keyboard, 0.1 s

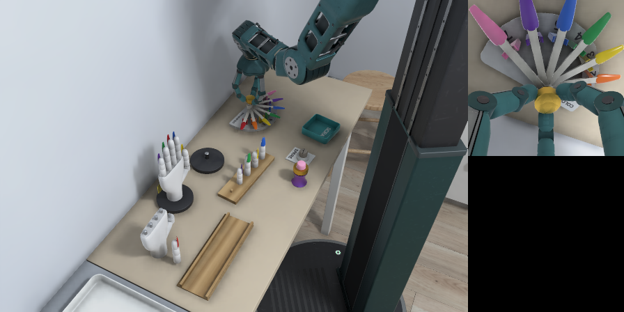R 50 929 1242, -6 99 -13, -42 -14 -90, 25, tips 0 -20 152, 19 11 153, -18 10 152. Base. Camera 997, 0 69 72, 100 0 0

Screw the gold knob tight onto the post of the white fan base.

> e10 x14 thumb 0 1 -1 index -1 -1 0 middle 2 -1 -1
